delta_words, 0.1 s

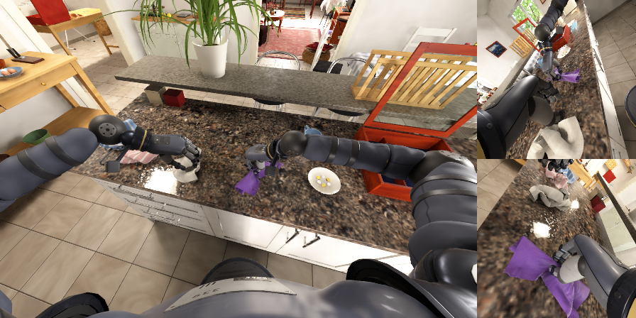R 56 515 353, -1 100 1, -84 -1 54, 1, tips 15 36 123, 21 51 124, 4 52 124, -13 48 121, -28 50 109. L -165 423 306, 24 97 5, -95 25 -17, 25, tips 15 -27 125, 21 -67 126, 4 -67 126, -12 -68 122, -27 -69 109. Base. Head -6 52. Camera 545, 0 78 62, 100 0 0

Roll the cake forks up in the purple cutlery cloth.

R up 7 close 1t501507498i500496499m500497500r501499500l500498500 L right 0t500500500m500500500r500500500l500500500 B500500500
